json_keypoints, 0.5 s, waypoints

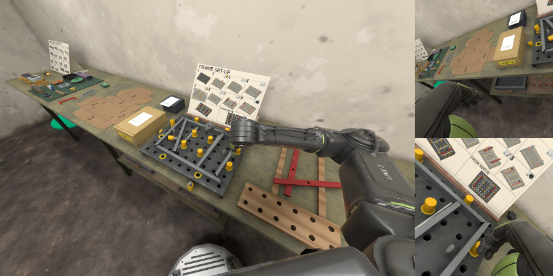R 449 -192 946, 2 2 -100, 85 -52 1, 32, tips 15 23 125, 24 70 125, 6 71 125, -10 40 66, -21 39 59. L 303 431 1178, 0 0 -100, -100 0 0, 96, tips 15 12 123, 21 -106 124, 4 -106 125, -13 -107 122, -28 -104 102. Base. Head -10 45. Camera 101 -13 1390, 70 -12 -71, -18 -98 0
{"right": {"points": [446.9, -193.7, 1066.1, 427.2, -178.0, 945.9, 471.6, -205.2, 946.4], "thumb": [15.1, 23.3, 124.6], "index": [23.6, 70.0, 125.3], "middle": [6.2, 70.8, 125.1], "ring": [-9.5, 40.3, 65.8], "little": [-21.2, 39.2, 59.2]}, "left": {"points": [302.7, 431.0, 1298.3, 244.7, 431.1, 1178.3, 360.7, 431.2, 1178.3], "thumb": [15.1, 12.0, 123.1], "index": [21.1, -105.7, 124.2], "middle": [4.0, -106.2, 125.3], "ring": [-12.5, -106.9, 121.5], "little": [-28.1, -104.4, 102.2]}, "base": [0.0, 0.0, 0.000], "head": [-0.176, 0.784]}

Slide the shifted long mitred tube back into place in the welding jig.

{"right": {"points": [477.7, 1.2, 1056.2, 458.6, 18.2, 936.1, 497.7, -16.2, 936.3], "thumb": [15.2, 23.4, 124.7], "index": [23.1, 69.3, 125.3], "middle": [6.1, 70.9, 125.1], "ring": [-9.5, 40.4, 65.3], "little": [-21.0, 39.2, 59.4]}, "left": {"points": [302.8, 431.9, 1297.8, 244.9, 431.9, 1177.8, 360.9, 432.0, 1177.9]}, "head": [-0.175, 0.784]}
